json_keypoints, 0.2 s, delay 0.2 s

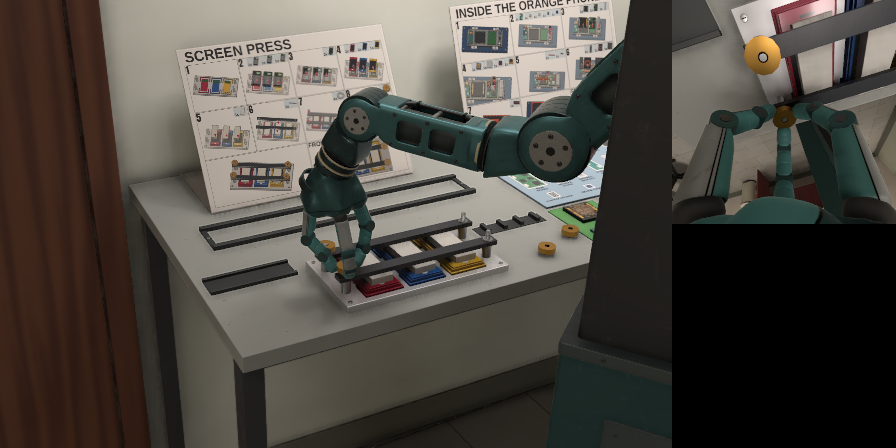R 69 489 922, 2 -18 -98, 14 -97 18, 24, tips 0 -20 152, 18 10 152, -18 10 152. Base. Camera -969 -28 1596, 79 40 -46, 46 -89 1
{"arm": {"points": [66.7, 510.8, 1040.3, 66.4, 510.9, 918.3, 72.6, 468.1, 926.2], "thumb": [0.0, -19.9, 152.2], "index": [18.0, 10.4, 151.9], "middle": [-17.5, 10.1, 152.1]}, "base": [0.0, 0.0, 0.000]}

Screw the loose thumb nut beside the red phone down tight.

{"arm": {"points": [65.6, 509.5, 1041.2, 64.9, 510.8, 919.0, 76.3, 466.8, 927.2], "thumb": [0.0, -20.9, 152.1], "index": [19.2, 11.5, 151.9], "middle": [-18.8, 11.3, 152.2]}, "base": [-0.1, 0.0, 0.001]}
